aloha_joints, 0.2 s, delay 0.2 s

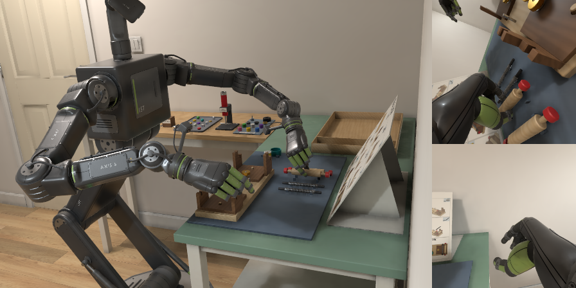R joints 14 63 -15 110 34 -35 75, 563 -340 175, 55 46 -70, 82 -44 36, 19, tips 15 23 124, 16 71 126, 7 44 74, -10 40 66, -22 39 59. L joints 73 38 -89 78 98 -35 -69, 600 116 42, 47 0 -88, -1 100 0, 8, tips 15 -31 124, 16 -62 125, 6 -44 66, -10 -40 58, -21 -40 53. Torso joints 405. Base. Camera 927 -1214 608, -41 85 -31, 91 41 -9
[1.276, 0.655, -1.559, 1.366, 1.710, -0.613, -1.203, 0.08, 0.015, -0.031, 0.124, 0.016, -0.062, 0.125, 0.006, -0.044, 0.066, -0.010, -0.040, 0.058, -0.021, -0.040, 0.053, 0.244, 1.105, -0.254, 1.924, 0.592, -0.604, 1.300, 0.19, 0.015, 0.023, 0.124, 0.016, 0.071, 0.126, 0.007, 0.044, 0.074, -0.010, 0.040, 0.066, -0.022, 0.039, 0.059, 0.405, 0.000, 0.000, 0.000]

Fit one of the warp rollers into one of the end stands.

[1.438, 0.739, -1.573, 1.542, 1.689, -0.706, -1.032, 0.00, 0.016, -0.042, 0.120, 0.017, -0.052, 0.122, 0.007, -0.045, 0.063, -0.010, -0.041, 0.057, -0.021, -0.041, 0.051, 0.242, 1.104, -0.253, 1.924, 0.590, -0.603, 1.301, 0.20, 0.015, 0.023, 0.124, 0.016, 0.070, 0.126, 0.007, 0.044, 0.074, -0.010, 0.040, 0.066, -0.021, 0.039, 0.059, 0.406, 0.000, 0.000, 0.000]
